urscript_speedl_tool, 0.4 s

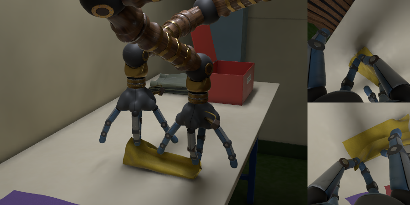R -57 502 1250, 0 100 0, -5 0 -100, 0, tips 0 -8 180, 123 0 175, 0 9 179, -116 0 177. L 129 524 1156, 0 100 0, -42 1 -91, 0, tips 0 12 182, 115 0 177, 0 -6 181, -121 0 175. Base. Camera 589, 0 29 96, 100 1 0

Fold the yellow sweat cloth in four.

speedl(in_tool([-0.013, 0.018, -0.010, 0.00, 0.00, -0.03]), a=5) # right
rq_move(255) # right
set_thumb([0.000, 0.000, 0.000]) # right
set_index([0.000, 0.000, 0.000]) # right
set_middle([0.000, 0.000, 0.000]) # right
set_ring([0.000, 0.000, 0.000]) # right
speedl(in_tool([-0.002, 0.014, -0.008, 0.00, 0.00, -0.02]), a=5) # left
rq_move(255) # left
set_thumb([0.000, 0.000, 0.000]) # left
set_index([0.000, 0.000, 0.000]) # left
set_middle([0.000, 0.000, 0.000]) # left
set_ring([0.000, 0.000, 0.000]) # left
set_base([0.000, 0.000, 0.000])
